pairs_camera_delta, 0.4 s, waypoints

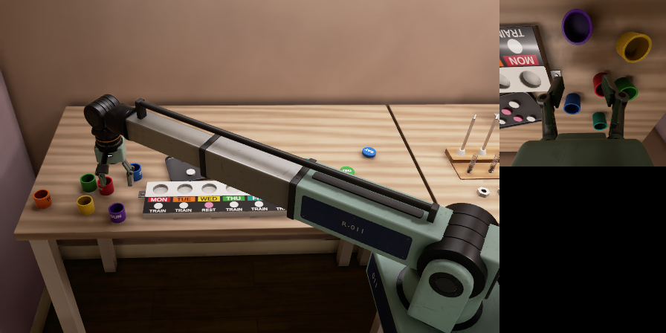R -368 40 1374, -3 77 64, -100 2 -6, 62. Base. Camera 1842, 3 -77 -64

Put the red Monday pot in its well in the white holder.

position x=-39 y=-23 z=+21 rotation rx=+0.7 ry=-20.6 rz=-16.8 | base forward=+0 left=+0 turn_left=+0.0
